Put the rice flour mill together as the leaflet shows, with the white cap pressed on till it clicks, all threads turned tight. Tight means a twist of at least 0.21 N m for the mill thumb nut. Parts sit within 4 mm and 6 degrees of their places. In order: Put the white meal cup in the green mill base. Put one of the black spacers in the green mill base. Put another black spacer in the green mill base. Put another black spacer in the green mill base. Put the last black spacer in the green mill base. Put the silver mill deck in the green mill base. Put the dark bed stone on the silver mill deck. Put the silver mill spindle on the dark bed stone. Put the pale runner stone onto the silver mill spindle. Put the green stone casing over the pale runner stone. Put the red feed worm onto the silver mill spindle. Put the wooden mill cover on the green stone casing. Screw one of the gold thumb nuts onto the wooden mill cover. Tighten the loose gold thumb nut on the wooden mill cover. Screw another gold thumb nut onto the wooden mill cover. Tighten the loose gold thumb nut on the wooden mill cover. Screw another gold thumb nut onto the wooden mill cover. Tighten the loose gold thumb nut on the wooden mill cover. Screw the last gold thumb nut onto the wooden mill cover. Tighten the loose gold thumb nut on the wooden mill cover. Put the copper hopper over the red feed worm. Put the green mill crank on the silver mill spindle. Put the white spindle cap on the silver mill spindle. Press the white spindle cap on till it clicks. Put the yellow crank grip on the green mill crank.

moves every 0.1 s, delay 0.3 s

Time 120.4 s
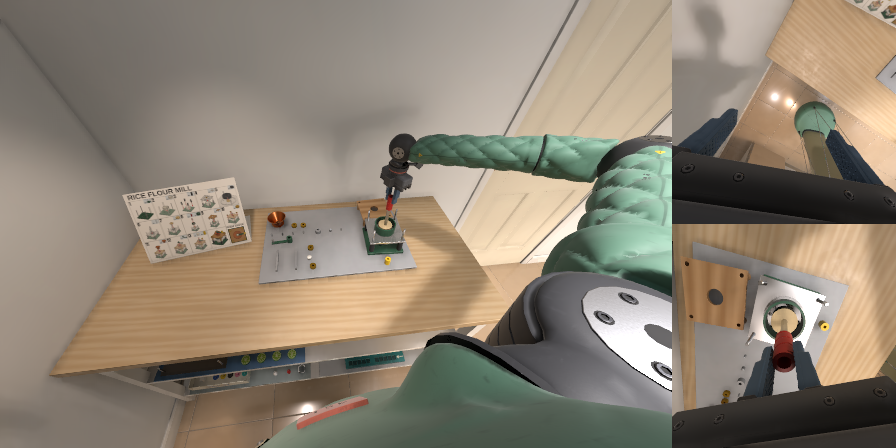C545 R554641422500600500557500418023e655559349 L318548285500600500589500545110e330500158 E474545

hold
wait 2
R500498500e495497506
hold
hold
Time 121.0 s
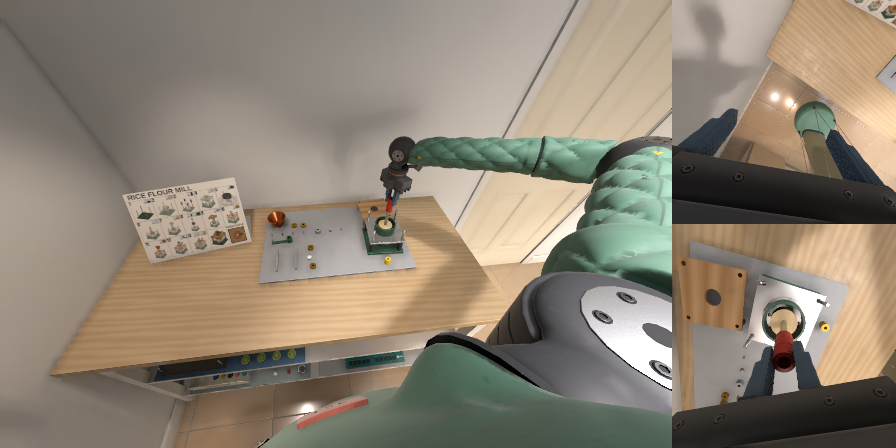C545 R554642422500600500557500418023e655559349 L318548285500600500589500545110e330500158 E474545

hold
R501511499
R501523499
R500529500
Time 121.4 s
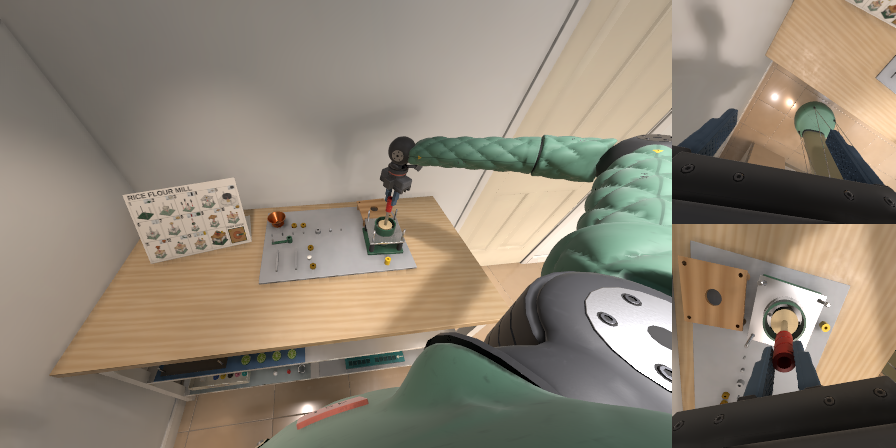C545 R554642422500600500557500418023e655558350 L318548285500600500589500545110e330500158 E474545

R500530500
R500527499
R501523498
R501515498
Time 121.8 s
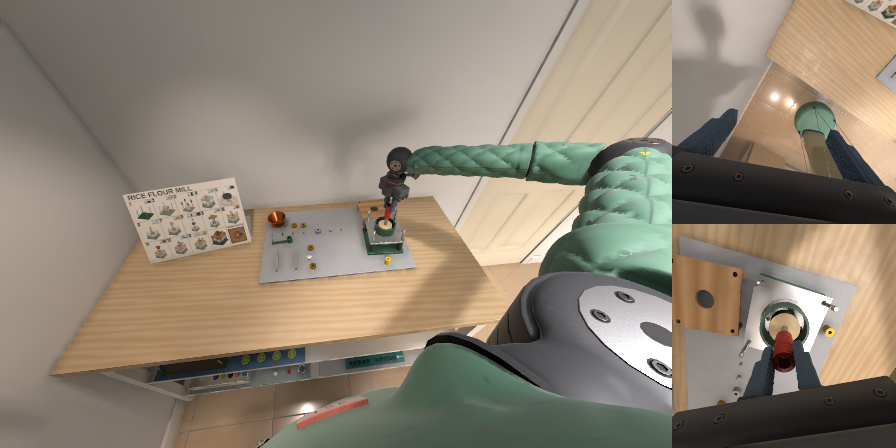C545 R554654422500600500557500418023e653561352 L318548285500600500589500545110e330500158 E474545

R500508498500501501514
R500502499
R501500499500500500500
hold
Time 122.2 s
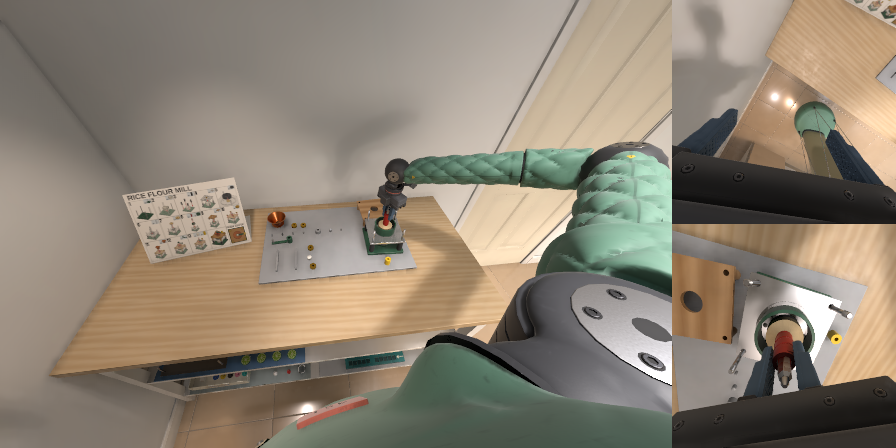C545 R554662422500600500556500417023e651564352 L318548285500600500589500545110e330500158 E474545

R500497499
R500486499
R500474499
R501468499
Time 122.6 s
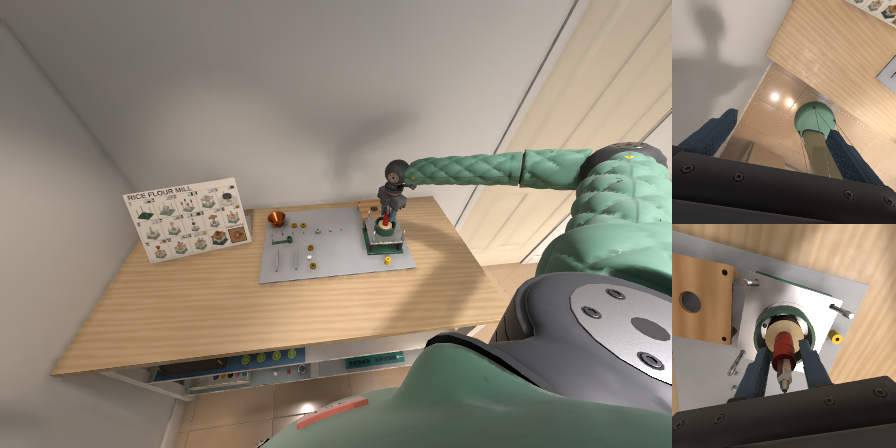C545 R554662422500600500556500417037e651564353 L318548285500600500589500545110e330500158 E474545

R501466499e501491500
R504468502498503503500
R507472507496507507495
R514485513493513512500
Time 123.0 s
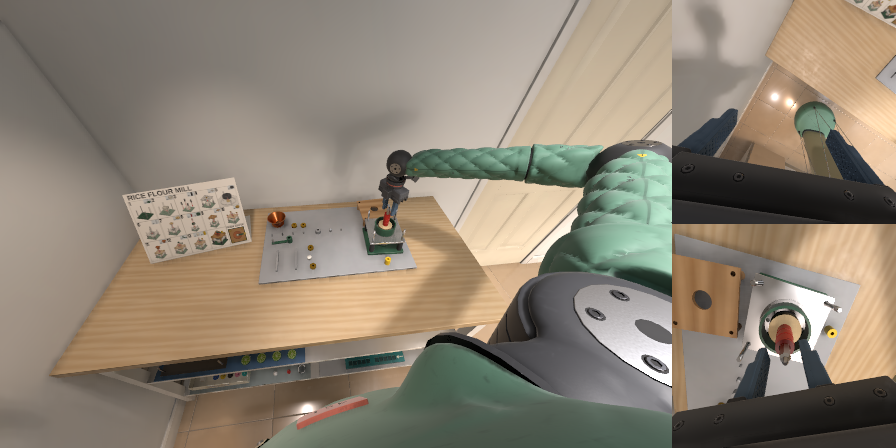C545 R554650422500600500556500417037e654560350 L318548285500600500589500545110e330500158 E474545

R519499517491517517500
R521507520492519519500
R521511522494519520500
R520515523495519521500
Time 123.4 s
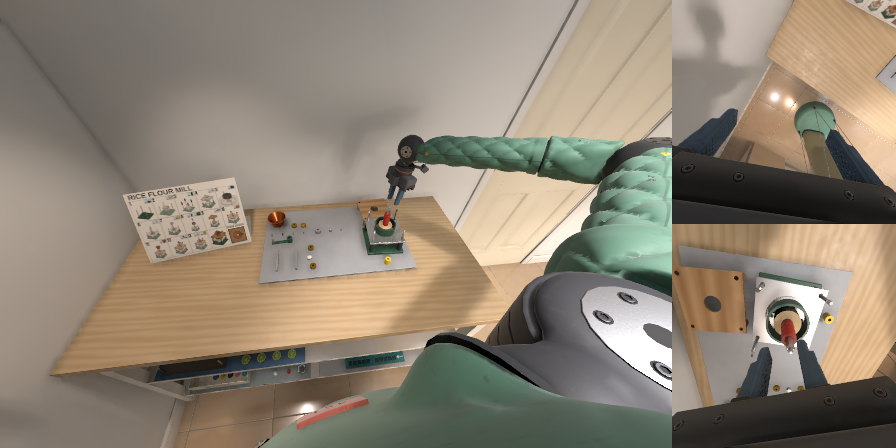C545 R559644427482598492541500409032e658559346 L318548285500600500589500545110e331500159 E474545

R520519522497519521500
R520524523498519521500
R519528523500519521500
R518534522501518519500
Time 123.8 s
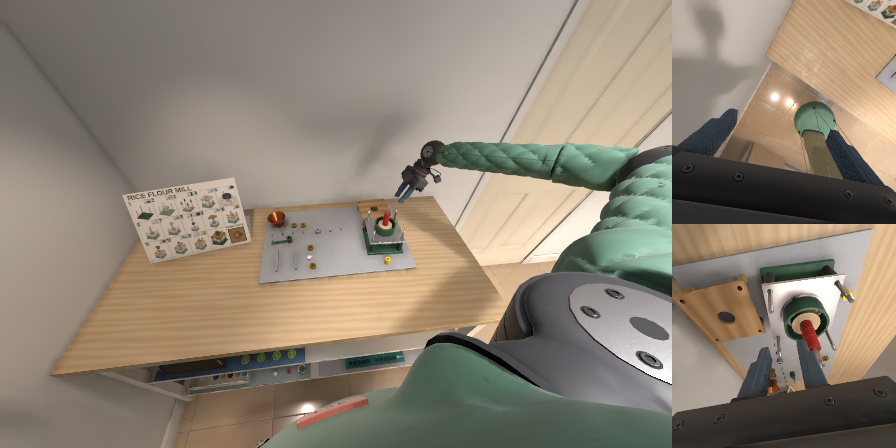C545 R568651438451587494512500401032e661561341 L318548285500600500589500545110e330500158 E474545

R516539519502515516500
R511542514502511512500e487520513
R508542509502508508500e486520513
R503535504502505505500e486519514
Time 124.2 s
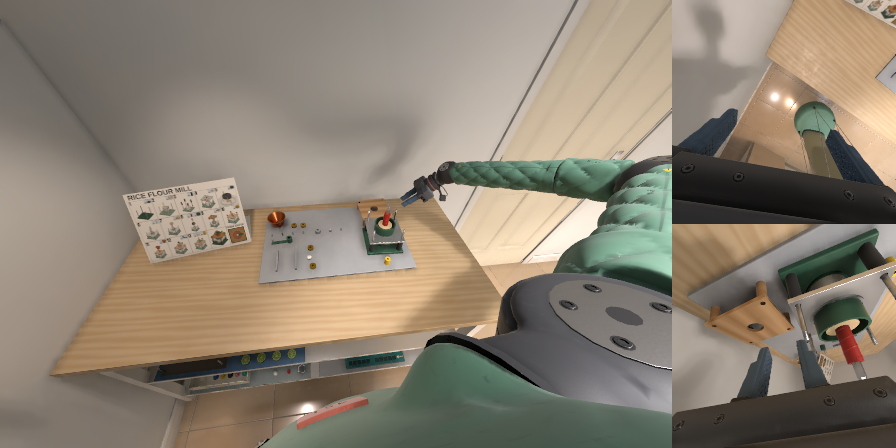C545 R575666448429569509487500401032e661566341 L318548285500600500589500545110e330500159 E474545

R501525500e489516510
R500511498
R500502497
hold
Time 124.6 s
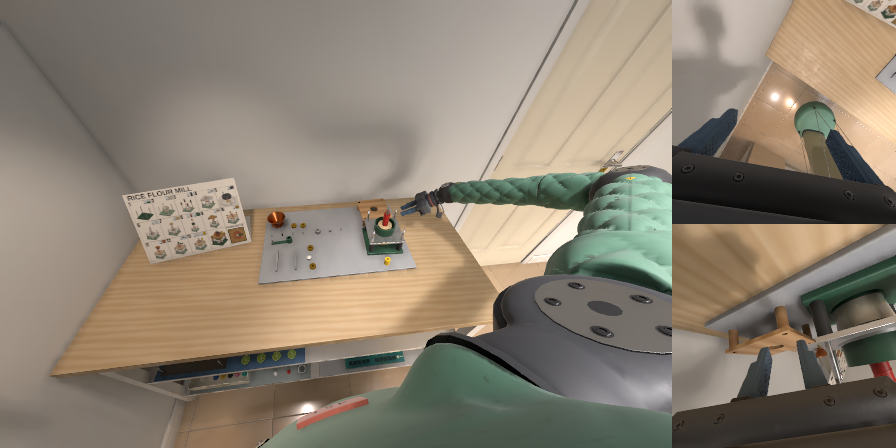C545 R578682451424563517479500402032e656573345 L318548285500600500589500545110e330500158 E474545

hold
hold
hold
R499499500
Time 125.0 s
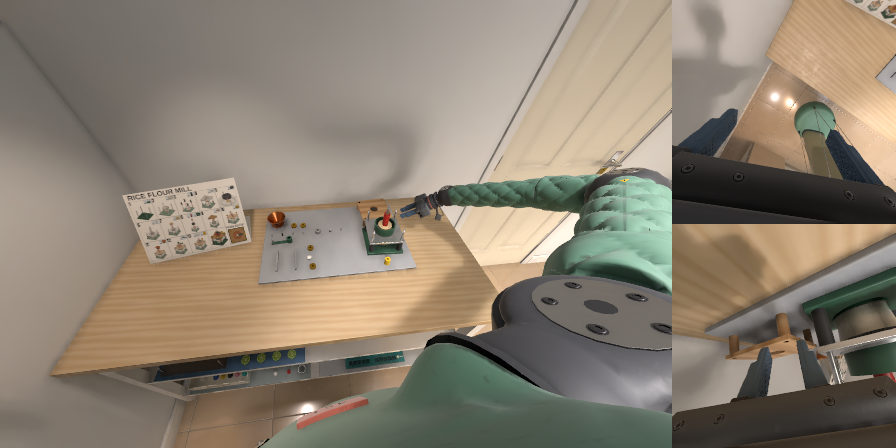C545 R578683451424563517479500402032e656574345 L318548285500600500589500545110e330500158 E474545

R498498499
hold
hold
hold
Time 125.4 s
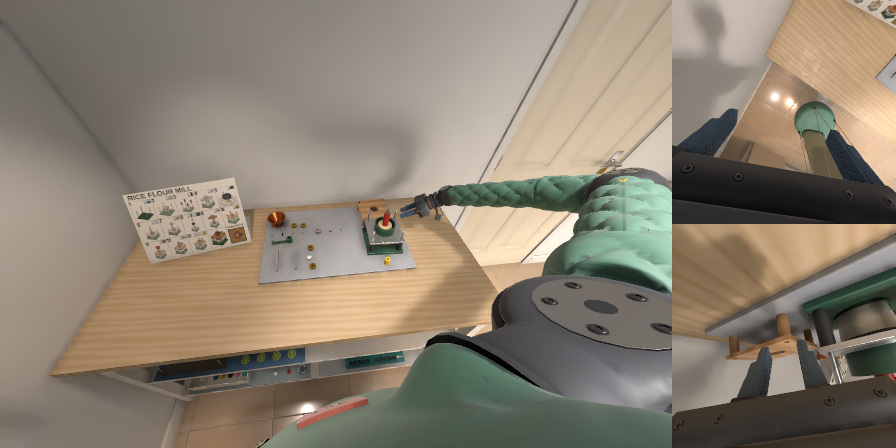C545 R578683451424563517479500402032e656574345 L318548285500600500589500545110e330500158 E474545

R496510500
R491521501
R485521502
R483515503
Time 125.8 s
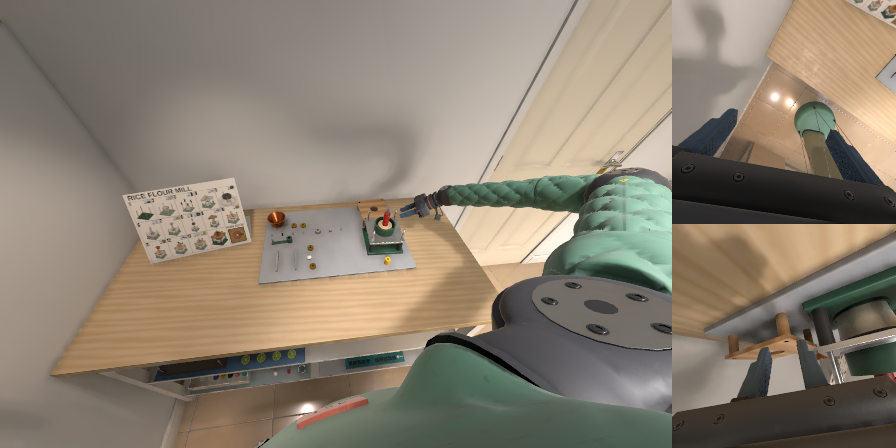C545 R577685451424563517479500402032e655575346 L318548285500600500589500545110e330500159 E474545

R482514503
R483512502
R484509501
R489507501
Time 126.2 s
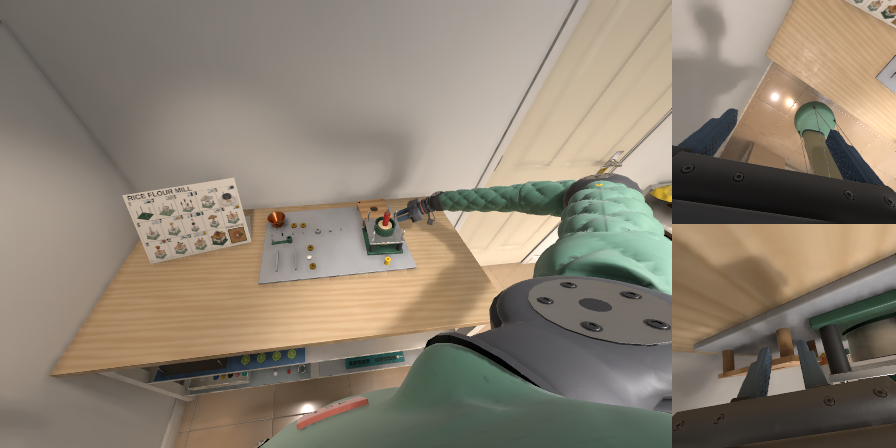C545 R571693453424563517479500402032e650581350 L318548285500600500589500545110e330500158 E474545

R492505500
R495502500
R498500500
hold
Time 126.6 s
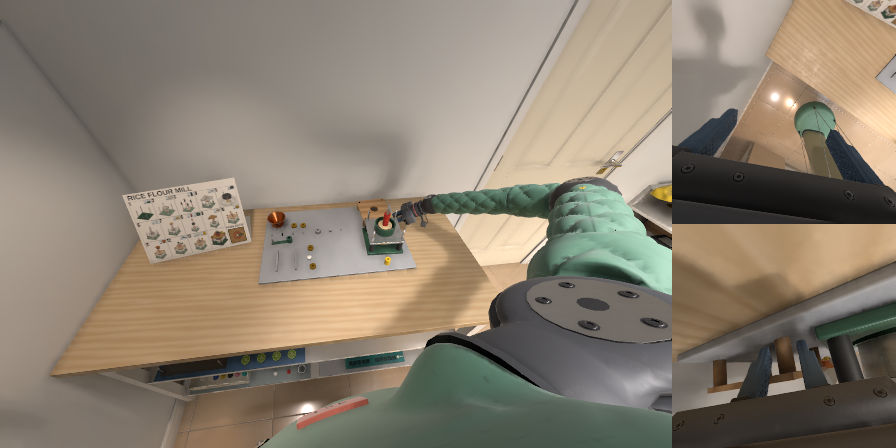C545 R565697454424563517479500402032e647585352 L318548285500600500589500545110e330500158 E474545

hold
R500498498500500500468
hold
hold
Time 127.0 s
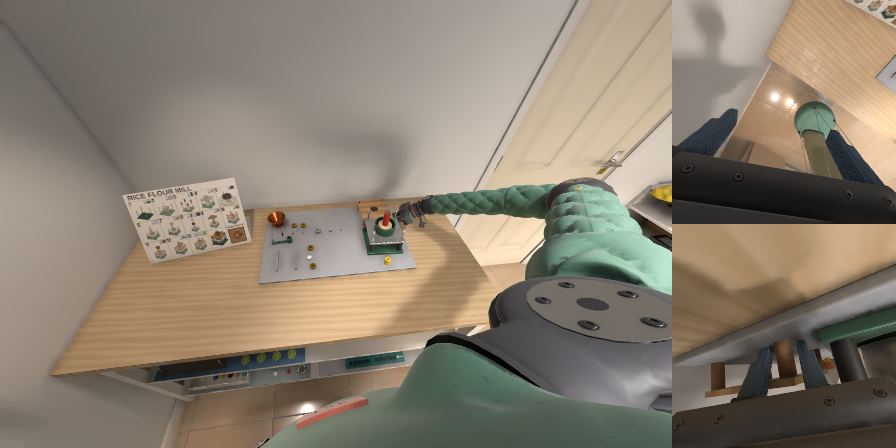C545 R565698454424563517479500402032e646585353 L318548285500600500589500545110e330500158 E474545

hold
R500497499
R500490499
R500481499
R500474499
